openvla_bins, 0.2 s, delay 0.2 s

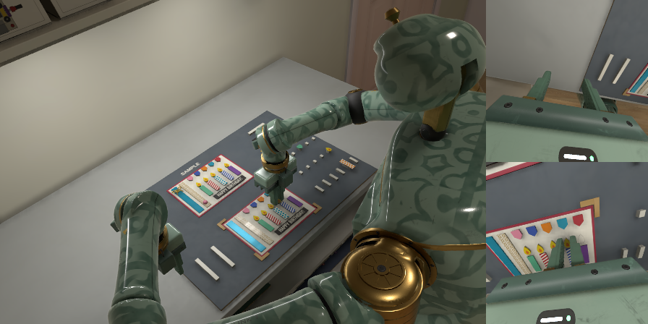R 91 96 1179, 9 74 67, 72 -51 47, 13. L -162 244 918, 9 73 67, 72 -51 47, 60. Base. Camera 893, -8 -73 -67

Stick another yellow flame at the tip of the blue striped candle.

128 128 129 128 128 128 36 128 128 128 128 128 128 139 128 128 128
